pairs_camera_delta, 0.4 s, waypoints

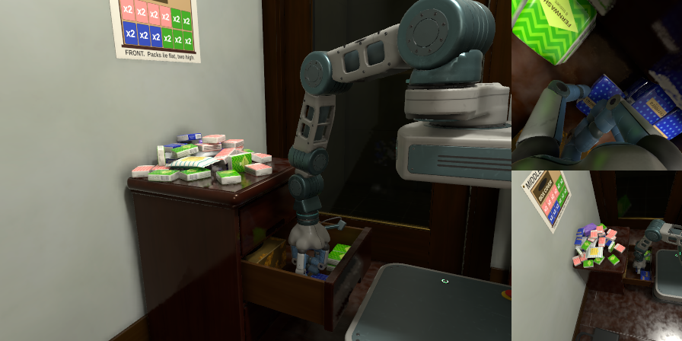R 153 293 979, 8 98 20, -54 21 -82, 38, tips 0 -28 158, -23 0 97, 0 29 158, 15 0 129. Base. Camera 793, -4 -97 -23

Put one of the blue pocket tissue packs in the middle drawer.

position x=+0 y=+0 z=+0 grip=+24 thumb thumb_x=+0 thumb_y=-13 thumb_z=+0 index index_x=-1 index_y=+0 index_z=+1 middle middle_x=+0 middle_y=+12 middle_z=-1 ring ring_x=+3 ring_y=+0 ring_z=-3 | base forward=+0 left=+0 turn_left=+0.0
